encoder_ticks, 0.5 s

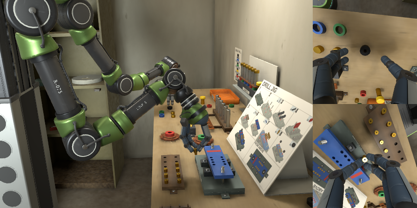R joints -23 7 113 -32 -91 -136, 516 -100 106, 3 -1 -100, -87 50 -3, 2, tips 0 -12 145, 12 11 147, -12 3 145. L joints 42 26 78 -28 -75 -134, 485 655 58, 1 0 -100, 4 100 0, 77, tips 0 48 145, 12 -47 147, -12 -47 146. Torso joints 666. Base. Camera 372 -987 531, 2 96 -29, 100 -3 -4
1784,2126,3334,1682,1010,503,2,0,-12,145,12,11,147,-12,3,145,2529,2342,2936,1728,1194,524,77,0,48,145,12,-47,147,-12,-47,146,666,0,0,2048

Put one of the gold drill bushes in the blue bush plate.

1868,2210,3194,1689,1130,469,0,0,-8,143,12,5,145,-12,3,145,2530,2342,2937,1729,1193,523,78,0,48,145,12,-47,147,-12,-47,146,666,0,0,2048
